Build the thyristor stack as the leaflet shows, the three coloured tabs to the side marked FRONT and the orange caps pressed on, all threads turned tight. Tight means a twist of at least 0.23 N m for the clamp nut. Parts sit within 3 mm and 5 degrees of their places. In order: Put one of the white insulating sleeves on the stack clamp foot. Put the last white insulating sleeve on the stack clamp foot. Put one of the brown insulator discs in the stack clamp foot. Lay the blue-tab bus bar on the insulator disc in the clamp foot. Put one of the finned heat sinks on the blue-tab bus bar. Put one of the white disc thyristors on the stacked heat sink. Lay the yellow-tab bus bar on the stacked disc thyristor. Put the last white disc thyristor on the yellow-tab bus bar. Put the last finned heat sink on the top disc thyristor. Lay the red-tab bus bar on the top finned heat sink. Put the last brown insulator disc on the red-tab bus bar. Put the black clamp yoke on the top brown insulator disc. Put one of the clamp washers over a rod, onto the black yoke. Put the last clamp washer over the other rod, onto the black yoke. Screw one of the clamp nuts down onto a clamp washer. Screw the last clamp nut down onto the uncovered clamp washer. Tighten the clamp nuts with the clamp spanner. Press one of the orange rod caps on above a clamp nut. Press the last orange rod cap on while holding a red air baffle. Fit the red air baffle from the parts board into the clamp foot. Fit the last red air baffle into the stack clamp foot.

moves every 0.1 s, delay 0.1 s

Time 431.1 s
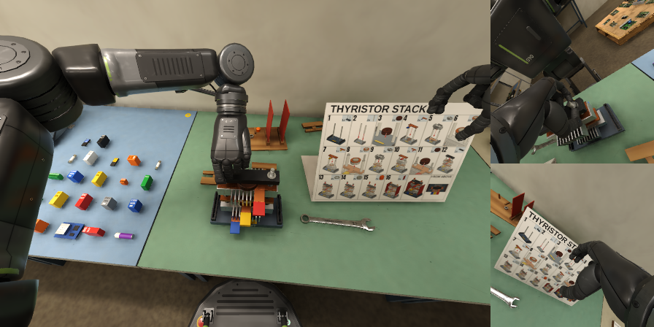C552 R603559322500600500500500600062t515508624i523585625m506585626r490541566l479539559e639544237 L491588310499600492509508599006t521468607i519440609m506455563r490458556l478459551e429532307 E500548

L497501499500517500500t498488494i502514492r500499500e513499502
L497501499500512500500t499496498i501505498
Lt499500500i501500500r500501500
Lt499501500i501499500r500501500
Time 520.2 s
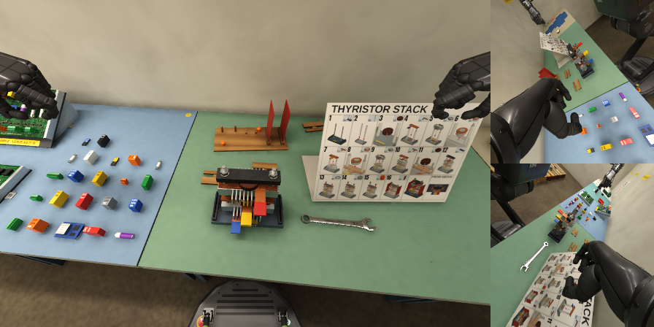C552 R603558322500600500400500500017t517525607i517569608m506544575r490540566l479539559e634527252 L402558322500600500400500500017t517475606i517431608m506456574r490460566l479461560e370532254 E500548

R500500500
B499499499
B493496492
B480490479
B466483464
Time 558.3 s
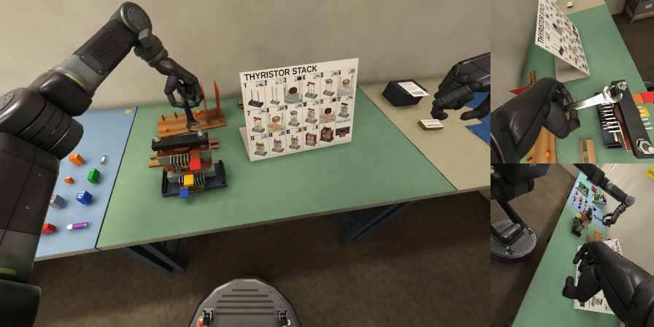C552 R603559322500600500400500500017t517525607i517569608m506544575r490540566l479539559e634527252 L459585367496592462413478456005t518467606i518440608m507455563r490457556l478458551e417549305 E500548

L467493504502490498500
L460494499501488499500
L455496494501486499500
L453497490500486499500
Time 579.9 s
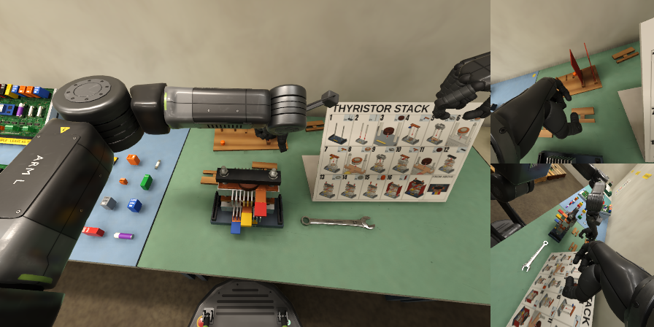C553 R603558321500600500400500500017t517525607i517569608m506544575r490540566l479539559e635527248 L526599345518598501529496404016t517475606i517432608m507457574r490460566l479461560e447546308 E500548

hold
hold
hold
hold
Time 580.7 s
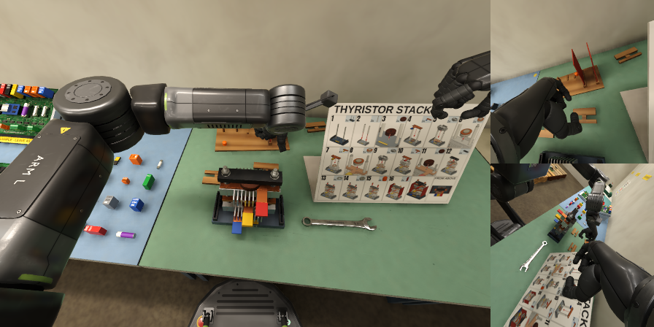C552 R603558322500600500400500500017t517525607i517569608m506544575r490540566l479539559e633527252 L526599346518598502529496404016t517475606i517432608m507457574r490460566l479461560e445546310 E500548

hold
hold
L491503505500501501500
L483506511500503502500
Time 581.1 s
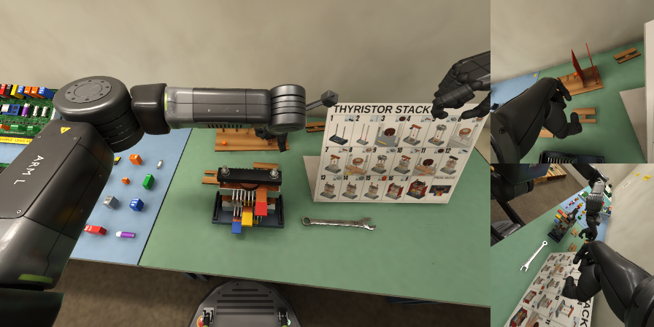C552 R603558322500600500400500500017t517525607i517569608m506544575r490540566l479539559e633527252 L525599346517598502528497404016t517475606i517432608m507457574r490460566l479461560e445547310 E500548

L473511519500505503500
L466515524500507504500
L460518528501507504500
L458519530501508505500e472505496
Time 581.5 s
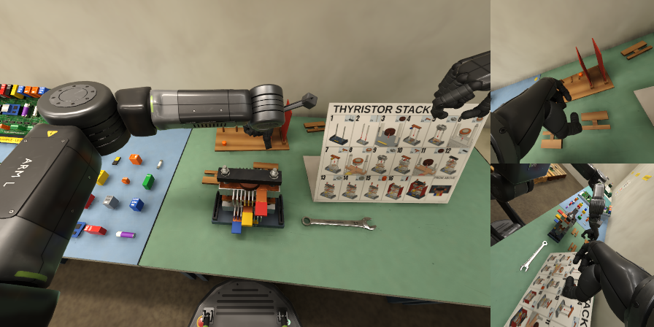C552 R603558322500600500400500500017t517525607i517569608m506544575r490540566l479539559e633527252 L515604354513599500522498402016t517475606i517432608m507457574r490460566l479461560e438548310 E500548

L457519531501508505500e473504495
L458518531500508505500e477504495
L458519530500508505500e479507495
L458519530501508505500e481508495
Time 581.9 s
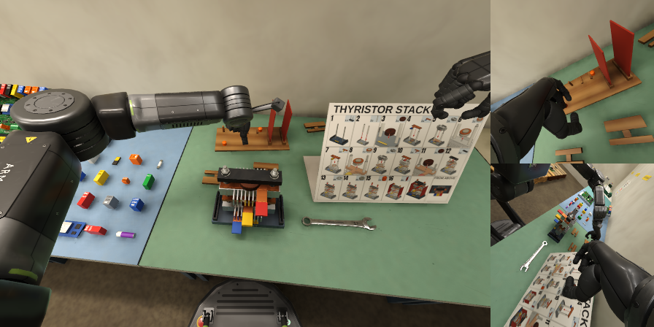C552 R603558322500600500400500500017t517525607i517569608m506544575r490540566l479539559e633527252 L498612367506600500510499401016t517475606i517432608m507457574r490460566l479461560e426551308 E500548

L459520529501508504500e484509495
L463520527501507504500
L473520519501505503500
L483521511
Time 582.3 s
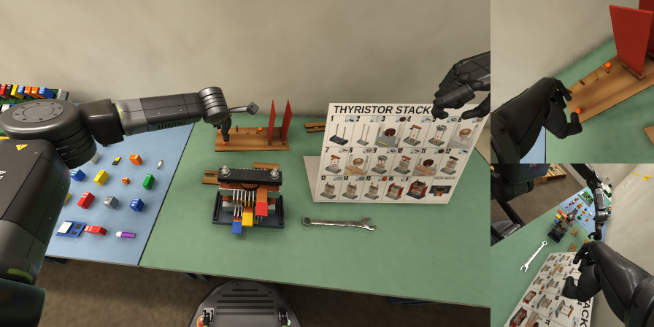C552 R603558322500600500400500500017t517525607i517569608m506544575r490540566l479539559e634527252 L484620378501600500501500400016t517475606i517432608m507457574r490460566l479461560e421555306 E500548

L492517504501501501500
L496512501
L499506499
L499501500500500500500
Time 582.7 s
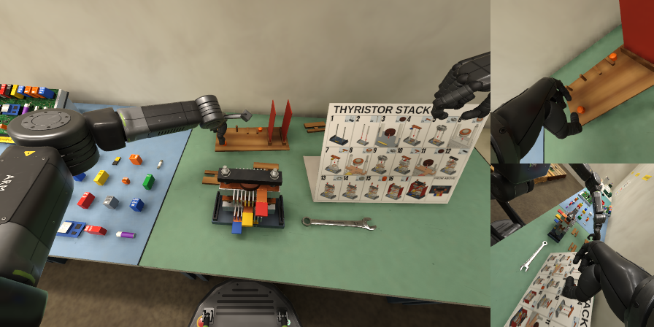C552 R603558322500600500400500500017t517525607i517569608m506544575r490540566l479539559e634527252 L482626379500600500500500400016t517475606i517432608m507457574r490460566l479461560e421558306 E500548

hold
L499499499
hold
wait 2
L499508500
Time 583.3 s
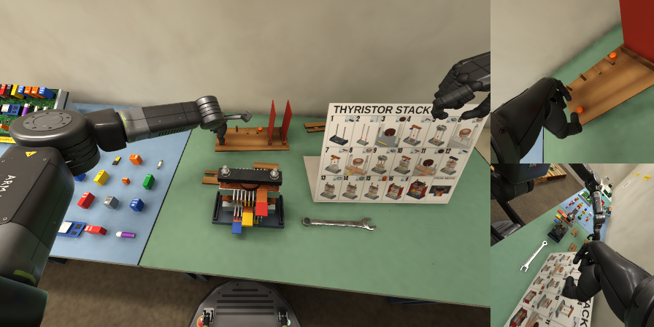C552 R603558322500600500400500500017t517525607i517569608m506544575r490540566l479539559e634527252 L482626379499600500500500400016t517475606i517432608m507457574r490460566l479461560e421558306 E500548

L499518500500500499500
L499524500
L499522500e505510500
L499517499
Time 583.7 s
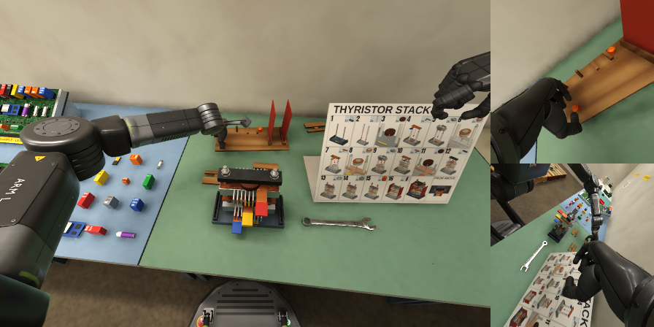C552 R603558322500600500400500500017t517525607i517569608m506544575r490540566l479539559e634527252 L482633379500600500500500400016t517475606i517432608m507457574r490460566l479461560e422561305 E500548

L499512499500500500500
hold
hold
hold
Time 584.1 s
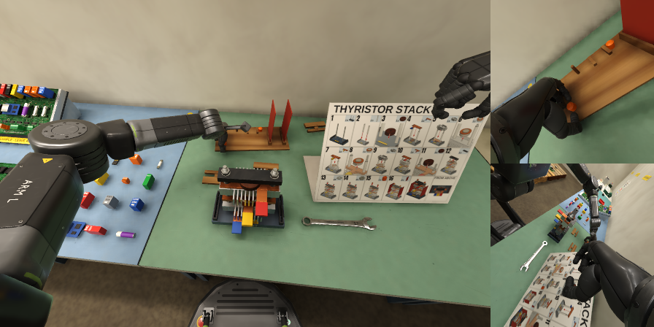C552 R603558322500600500400500500017t517525607i517569608m506544575r490540566l479539559e634527252 L482637379500600500500500400016t517475606i517432607m507457574r490460566l479461560e424563306 E500548

R499499499
hold
Li500499501
hold
Lt500495500i500504501
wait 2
L499500498i500505500
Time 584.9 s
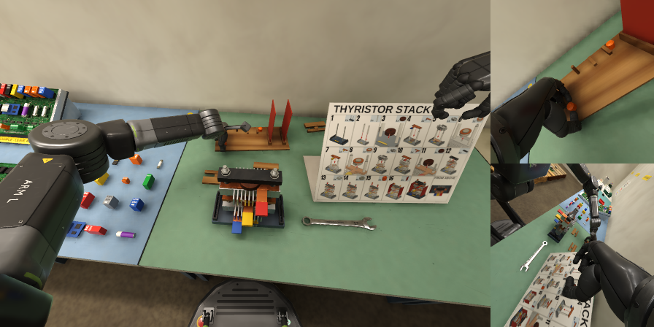C552 R603558322500600500400500500017t517525607i517569608m506544575r490540566l479539559e634527252 L482636379500600500500500400010t517471606i517435607m507457574r490460566l479461560e424563306 E500548

Lt500499500
Lt500499500i500505500
Lt500497500i500504500
Li500504500
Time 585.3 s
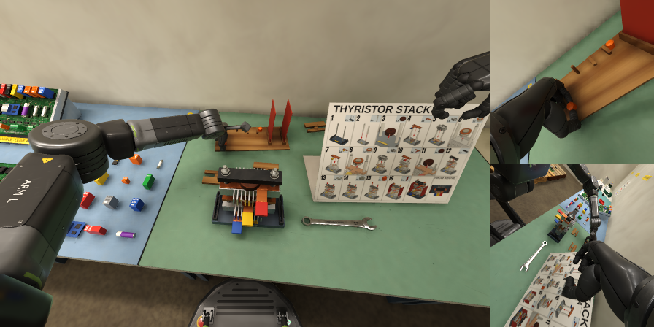C552 R603558322500600500400500500017t517525607i517569608m506544575r490540566l479539559e634527252 L482636379500600500500500400006t517469606i518439607m507457574r490460566l479461560e424563305 E500548

Lt500499499i500501499
Lt501496498i501504498m500500497r500500498l500500498
Lt501492496i501507496r500500497
Lm500500497l501500497
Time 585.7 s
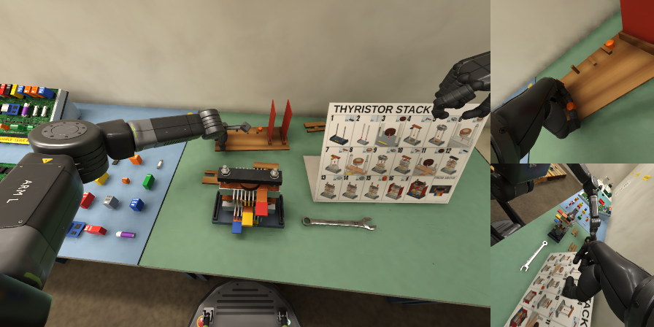C552 R603558322500600500400500500017t517525607i517569608m506544575r490540566l479539559e634527252 L482637379500600500500500400005t517468606i518440607m507457572r490460565l479461558e423563305 E500548

Lt501492497i502509497m500500497r500500497
Lm500500497r500500497l501499497
L500496499i502509496m500500497
L500489499t501491496m500500497r500500497l500500498
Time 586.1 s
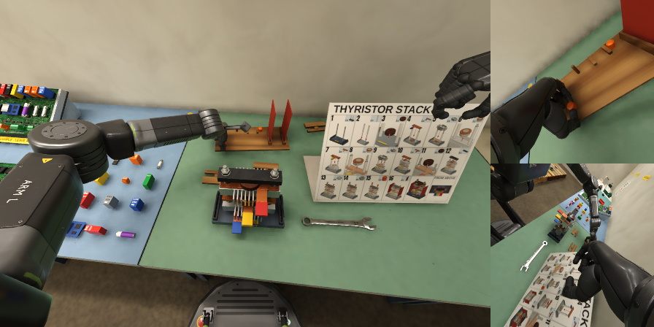C552 R603558322500600500400500500017t517525607i517569608m506544575r490540566l479539559e634527252 L482636379500600500500500400004t518467606i519440608m507457569r490460561l479460555e423563305 E500548

L500481499m500500497r500500497l500500498
L499474500
L499474499i501509495m500500497r500499497l500499498
L499479499
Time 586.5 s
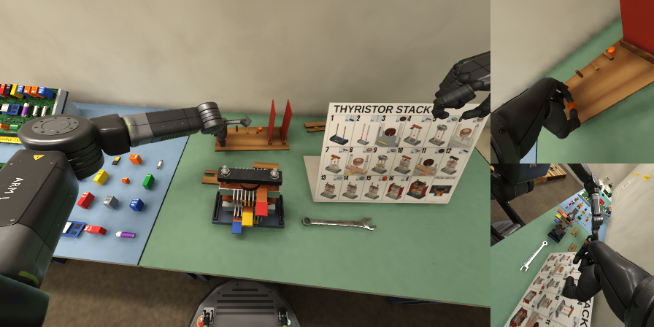C552 R603558322500600500400500500017t517525607i517569608m506544575r490540566l479539559e634527252 L482630379500600500500500400004t518467606i519440608m507456566r491460559l479460553e422561305 E500548

L499487499
L499494499m500499498r499499499l500499499
hold
hold
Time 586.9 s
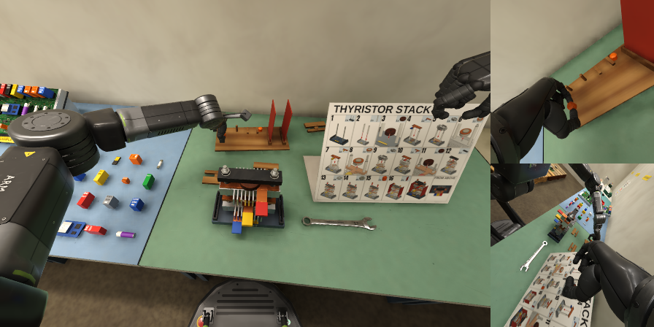C552 R603558322500600500400500500017t517525607i517569608m506544575r490540566l479539559e634527252 L482626379500600500500500400004t518467606i518440608m507456563r490459557l478459552e421558306 E500548

Lr500498499
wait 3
L499489499e500491501
L500477497
L504464490
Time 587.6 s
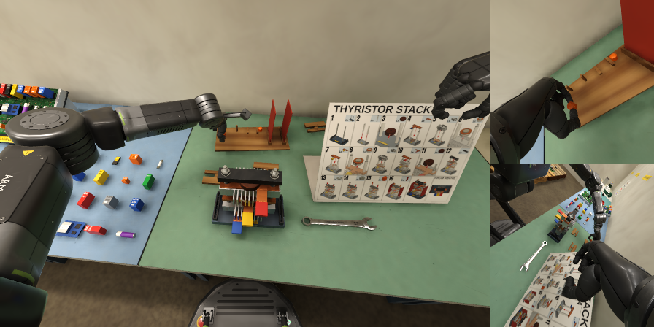C552 R603558322500600500400500500017t517525607i517569608m506544575r490540566l479539559e634527252 L482624379500600500500500400005t518467606i518440608m507455563r490457556l478458551e421557305 E500548

L509461480
L516462468500501500500
L520467460e494480498
L522472455500502500500e498482499
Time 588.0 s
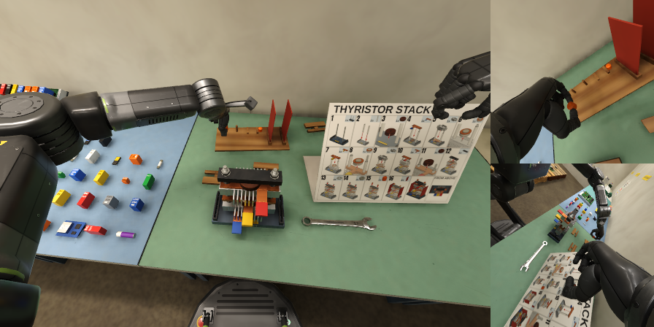C552 R603558322500600500400500500017t517525607i517569608m506544575r490540566l479539559e634527252 L486610371500600500499500400005t518467606i518440608m507455563r490457556l478458551e418550305 E500548

L523473453e501482500
L523474453e505484501
L524474453499501500500e508485502
L524474453499502499500e510484502
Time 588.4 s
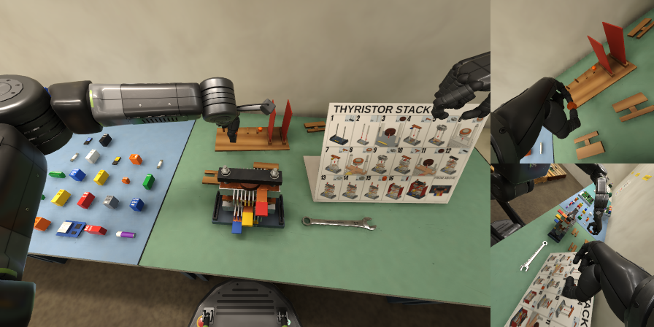C552 R603558322500600500400500500017t517525607i517569608m506544575r490540566l479539559e634527252 L496599352500600501498501400005t518467606i518440608m507455563r490457556l478458551e418542305 E500548

L524474452
L523474453499502500500
L523473453
L523474453
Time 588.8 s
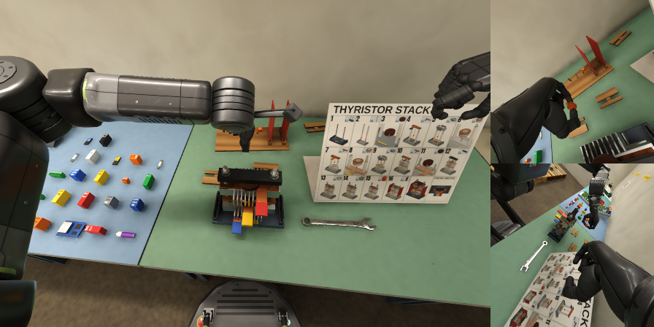C552 R603558322500600500400500500017t517525607i517569608m506544575r490540566l479539559e634527252 L505589334501600500495500400005t518467606i518440608m507455563r490457556l478458551e424536306 E500548

L523474453500501500500t500492496e526480503
L523474454500502500500e528479502
L521477458e529480501
L517484464
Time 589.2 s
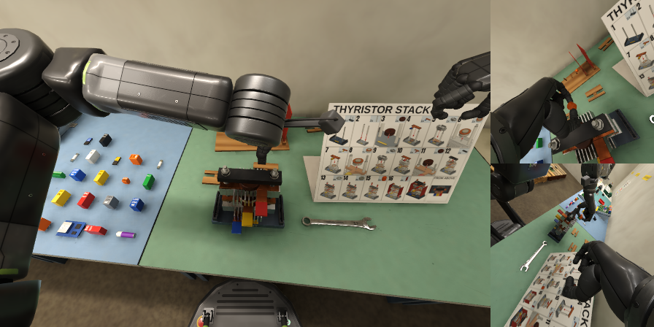C552 R603558322500600500400500500017t517525607i517569608m506544575r490540566l479539559e633527252 L513581319501600501494501400005t518467606i518440608m507455563r490457556l478458551e431530307 E500548

L513493472
L507502482499501499500
L503506491
L500505498
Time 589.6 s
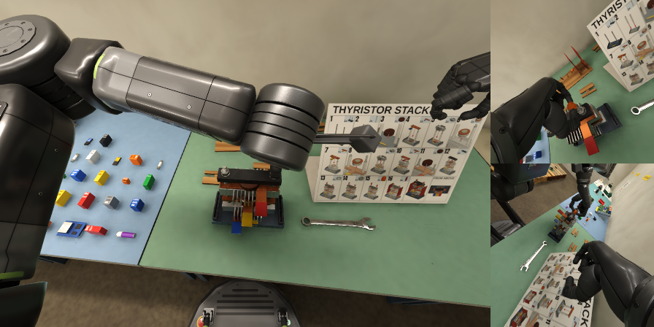C552 R603559323500600500400500500017t517525607i517569608m506544575r490540566l479539559e633527252 L518580309501600500493500400005t518467606i518440608m507455563r490457556l478458551e439528308 E500548

L499502499500500500500
hold
hold
hold
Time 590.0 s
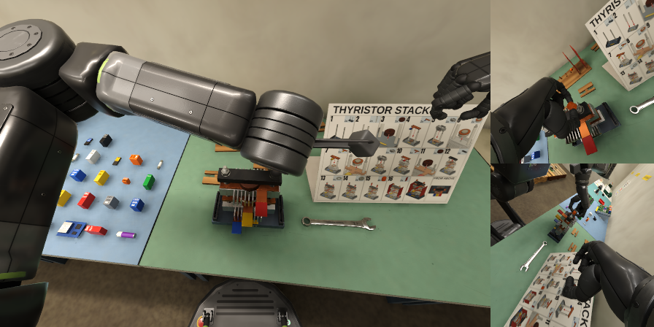C552 R603559323500600500400500500017t517525607i517569608m506544575r490540566l479539559e633527252 L518581309501600500493500400005t518467606i518440608m507455563r490457556l478458551e440528308 E500548

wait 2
L499502500
L499506500501500501500
L499508499
L499507499
L499505499
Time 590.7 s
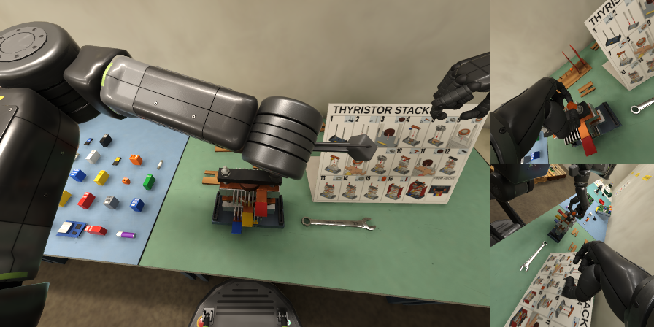C552 R603559323500600500400500500017t517525607i517569608m506544575r490540566l479539559e633527252 L518583309500600501493501400005t518467606i518440608m507455563r490457556l478458551e440529308 E500548

L499504499
L499503499
L499501499
hold
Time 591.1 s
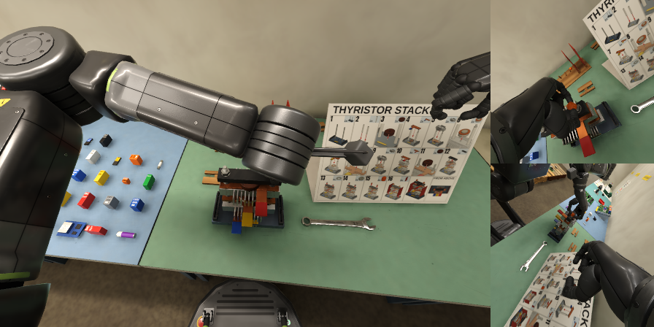C552 R603559323500600500400500500017t517525607i517569608m506544575r490540566l479539559e633527252 L518584309500600501493501400005t518467606i518440608m507455563r490457556l478458551e440530308 E500548

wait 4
Lt500496498i501505497
Lt499500500i500501500
Lt500501500i500499500
Lt500502500i500498500
Lt500503500i500498500
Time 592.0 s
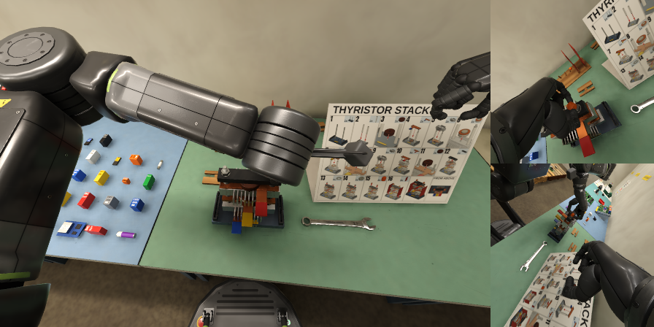C552 R603559323500600500400500500017t517525607i517569608m506544575r490540566l479539559e633527252 L518585309500600501493501400006t518468607i518440608m507455563r490457556l478458551e440530308 E500548

Lt500503500i500497500
Lt500504500i499496500
Lt500502500m500501504r500502504l500501501
Lm500502507r500501504l500502505
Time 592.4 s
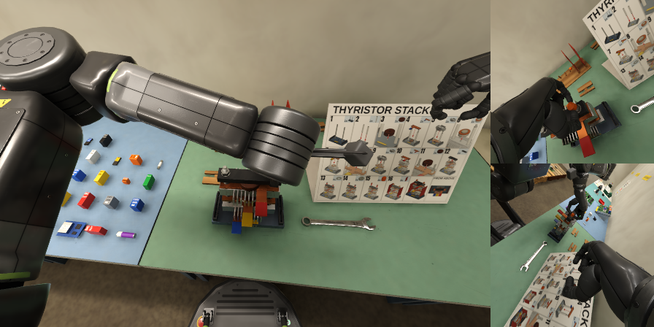C552 R603559323500600500400500500017t517525607i517569608m506544575r490540566l479539559e633527252 L518585309500600501493501400011t518471606i518436608m507455563r490457556l478458551e440530308 E500548

Lm500501509r500502507l500501504
L499496499l500501503
L499490499m500499505r500500503l500500502
L499486499t499500500r500500502
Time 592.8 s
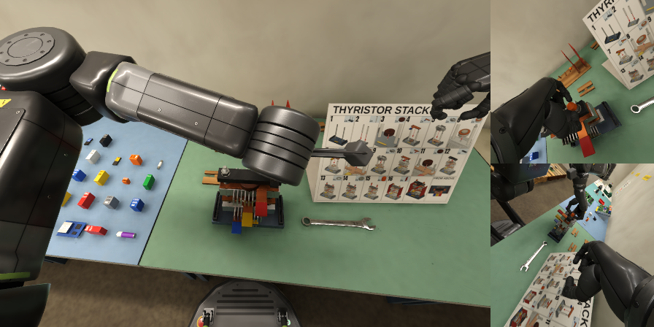C552 R603559323500600500400500500017t517525607i517569608m506544575r490540566l479539559e633527252 L518584309500600501493501400012t518472606i517434608m507457572r490459563l478460556e440530308 E500548

L499487499r500500502l501500502
L499490499
Lr500500502l500500502
Ll500500502
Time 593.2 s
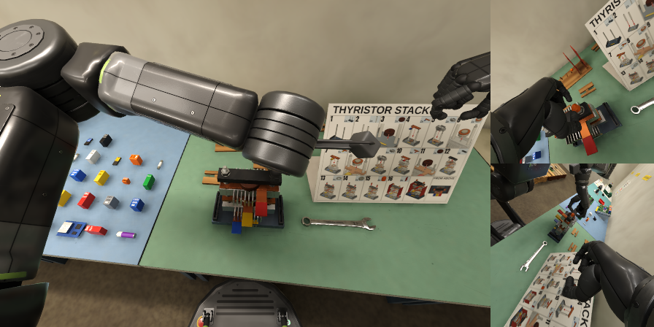C552 R603559323500600500400500500017t517525607i517569608m506544575r490540566l479539559e633527252 L518580309500600501493501400012t517472606i517434608m507456574r490459565l479460558e440528308 E500548

hold
L499499499499500500500t501495500i501505500r500501500l501501501
hold
Lt500495500i500505500
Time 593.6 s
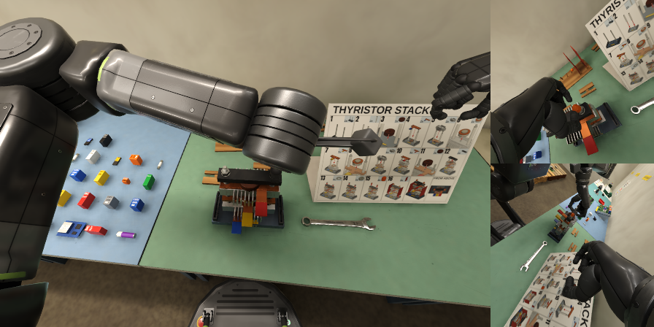C552 R603559323500600500400500500017t517525607i517569608m506544575r490540566l479539559e633527252 L518580309500600500493500400009t517471607i518436608m507456574r490460566l479461560e440528308 E500548

Li501505500
Li501505500
Lt500499500i501505500
Lt500498500i500505500
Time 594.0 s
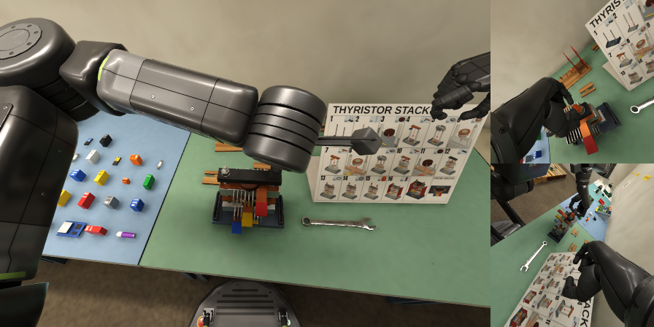C552 R603559323500600500400500500017t517525607i517569608m506544575r490540566l479539559e633527252 L518580309500600500493500400002t517467607i519443608m507456574r490460566l479461560e440528308 E500548

Lt500497500i500505500
Lt500496500i500505500
Lt500496500
Lt500496500
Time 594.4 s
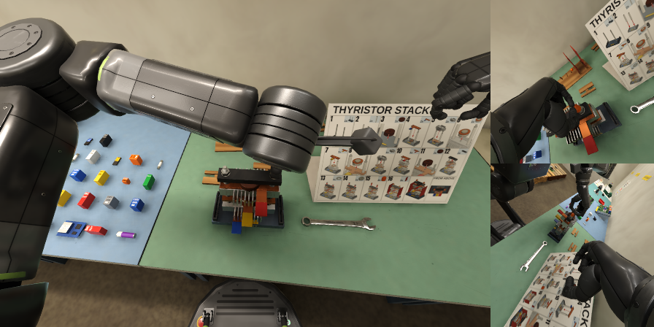C552 R603559323500600500400500500017t517525607i517569608m506544575r490540566l479539559e633527252 L518580309500600500493500400000t517463607i519448608m507456574r490460566l479461560e440528308 E500548

Lt500496500
L499500499t500495499
L499502499t500498498i500502498
L499503499t501498498i501503498m500500498r500499498l500499498
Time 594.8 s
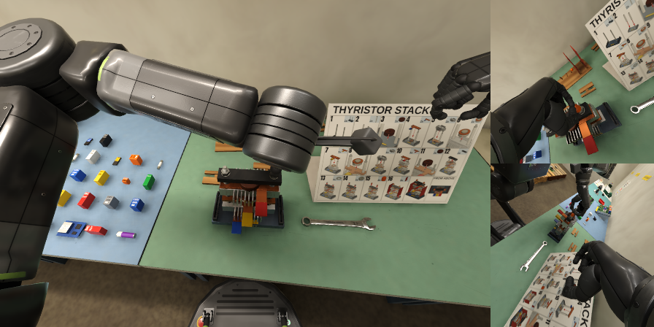C552 R603559323500600500400500500017t517525607i517569608m506544575r490540566l479539559e633527252 L518580309500600500493500400000t517460607i519448609m507456574r490460566l479461560e440528308 E500548

L499504499m500500497r500500497l500500498
L499505498r500500497l500500497
L499507497t500498499m500500497r500500497l500500498
L499508497t501492496i501507496
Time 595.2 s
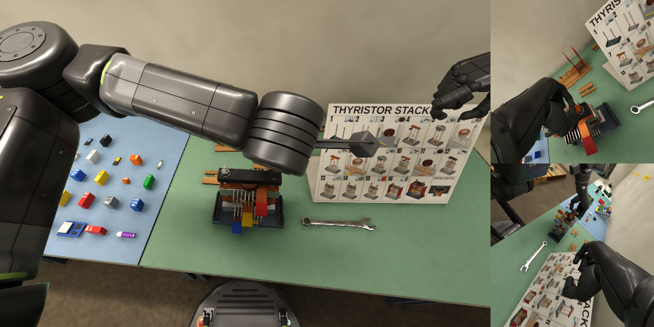C552 R603559323500600500400500500017t517525607i517569608m506544575r490540566l479539559e633527252 L518581309501600500493500400000t518460606i520449607m507456571r490460563l479461557e440529308 E500548

L499510497500500501500t502486492i502512492m500500497r500499498l500499498e503501501
L499512497t503484491i503514491m500500497r500500497l501499498
L498513497m500500497l501499498
L498514497m500500497r500500497l500499498
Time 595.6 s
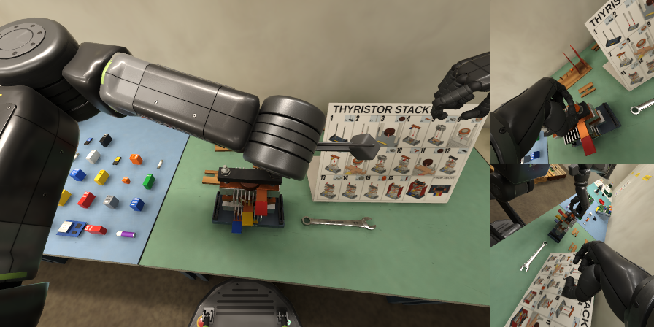C552 R603558322500600500400500500017t517525607i517569608m506544575r490540566l479539559e633527253 L519581309501600502493502400000t517460604i520450606m507456567r490460560l479460554e441528308 E500548

Lm500500497l500500498
L498514497t503484492m500500497r500499498l500500498
Lm500499498l500499498
Lr499499499
L498514497m500499499r499499499
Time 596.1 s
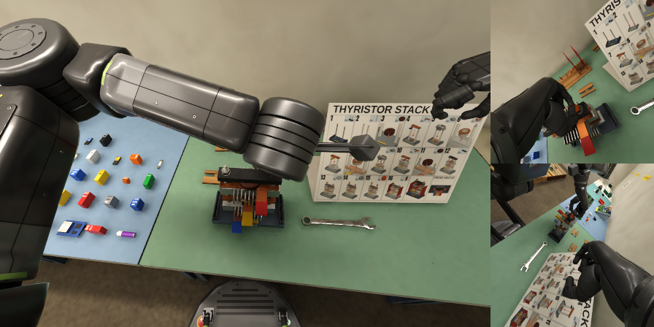C552 R603558322500600500400500500017t517525607i517569608m506544575r490540566l479539559e633527253 L519581309501600502493502400000t517460604i520449605m507456564r490459557l478459552e441528308 E500548

hold
Lt503486493i503513493r500499499
L498510498t502489495i502511495r500499499
L498505499t502491497i502509497
L498501499t501493498i501507498
L498497500t501494498i501506498
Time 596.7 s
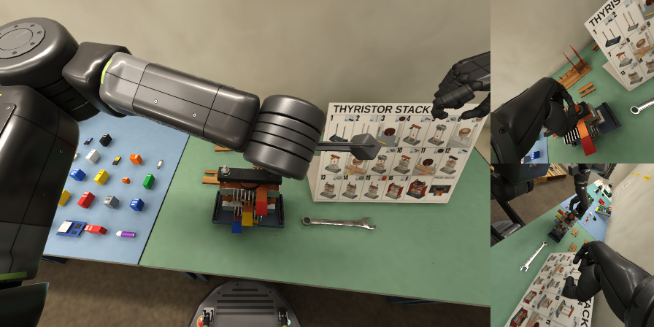C552 R603558322500600500400500500017t517525607i517569608m506544575r490540566l479539559e633527252 L518581309500600501493501400000t517460605i520450606m507455563r490457556l478458551e441528308 E500548

L498495500t501495498i501505498
L499494500
L499495499t501499499i500500499m500501502r500500502l500501501
Lt500506501i498491501m499501506r500501503l501502505
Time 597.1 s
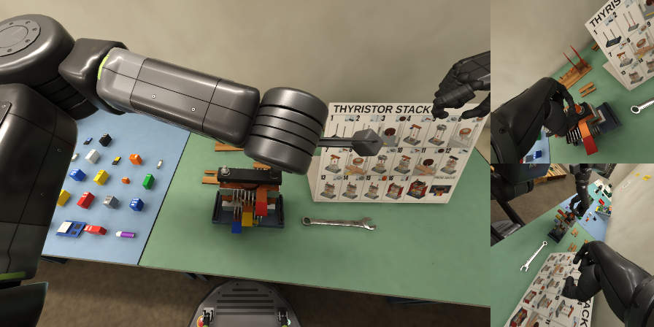C552 R603558322500600500400500500017t517525607i517569608m506544575r490540566l479539559e633527252 L518580309500600500493500400000t517460606i520450607m507455563r490457556l478458551e440527307 E500548

Lt500510501i498485501m499503509r500502508
Lt500511502i498486501m500501507r500501505l501502507
Lt500509502m500500503
Lt500505500m500499503r500500502
